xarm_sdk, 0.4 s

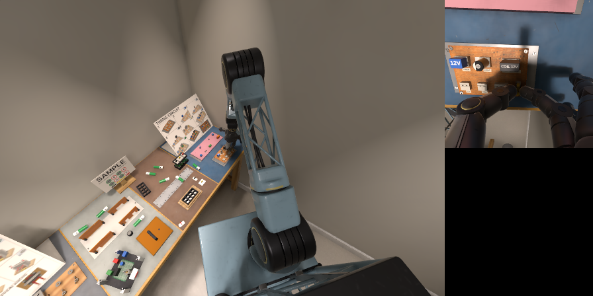R 713 -72 47, -2 -1 -100, 65 -76 -1, 3, tips 0 -16 175, 30 95 176, 0 11 176, -30 95 176. Base. Camera 16 183 924, 62 -17 -77, -26 -97 0
arm.set_servo_cartesian([713.1, -71.7, 46.5, -179.6, 1.4, 40.7])
arm.set_gripper_position(17)
arm.move_thumb(0.0, -15.6, 174.6)
arm.move_index(30.3, 95.0, 176.0)
arm.move_middle(0.0, 10.8, 175.8)
arm.move_ring(-30.3, 94.6, 176.0)
base.move(0.0, 0.0, 0.0)

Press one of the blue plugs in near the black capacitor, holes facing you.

arm.set_servo_cartesian([713.7, -41.9, 81.2, -179.7, 1.2, 41.2])
arm.set_gripper_position(119)
arm.move_thumb(0.0, -25.0, 175.6)
arm.move_index(30.3, 115.0, 165.0)
arm.move_middle(0.0, 22.4, 177.3)
arm.move_ring(-30.3, 111.6, 167.0)
